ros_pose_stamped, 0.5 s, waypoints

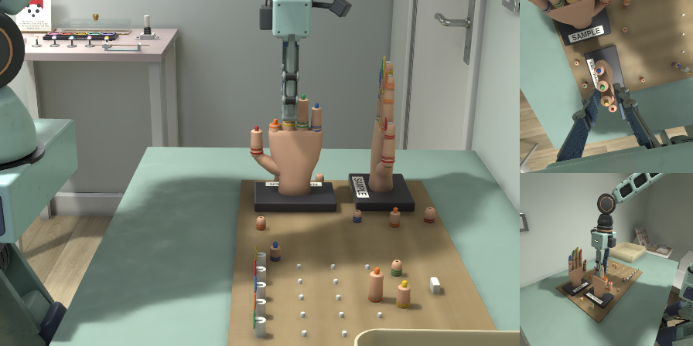R 418 327 187, 0 0 -100, 7 -100 0, 30. Base. Camera 456 -952 546, -6 93 -35, 100 7 0
pose: {position: {x: 0.4180, y: 0.3267, z: 0.1865}, orientation: {x: -0.999, y: -0.036, z: 0.000, w: 0.000}}
gripper: {position: 0.0305}
base: {forward: 0.0000, left: 0.0000, turn_left: 0.000}

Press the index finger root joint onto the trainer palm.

pose: {position: {x: 0.4210, y: 0.3188, z: 0.2430}, orientation: {x: -0.999, y: -0.036, z: 0.003, w: 0.001}}
base: {forward: 0.0000, left: -0.0001, turn_left: 0.000}
